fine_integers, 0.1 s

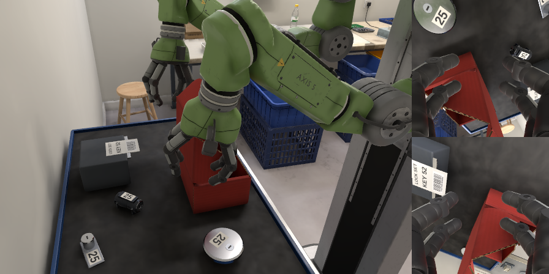R 556 -147 173, 16 20 -97, -92 -33 -22, 50, tips 19 -33 147, 18 33 147, -18 33 146, -18 -33 147. L 556 149 171, 16 -20 -97, 92 -33 22, 50, tips 18 33 147, 18 -33 147, -18 -33 147, -18 33 147. Base. Camera 670 582 518, -24 -81 -53, -96 28 2
55552,-14706,17274,-23696,16404,-225,5033,1883,-3330,14705,1842,3304,14676,-1842,3294,14614,-1842,-3295,14672,55592,14903,17096,23732,16325,215,5032,1848,3324,14653,1842,-3308,14695,-1842,-3274,14694,-1842,3328,14670,0,0,0

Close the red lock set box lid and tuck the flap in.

54583,-11100,17428,-23593,15972,386,5098,1881,-3328,14709,1842,3312,14670,-1842,3298,14619,-1842,-3301,14666,54754,11254,17450,23574,15850,-343,5062,1848,3339,14700,1842,-3317,14689,-1842,-3302,14698,-1842,3333,14664,-1,1,0
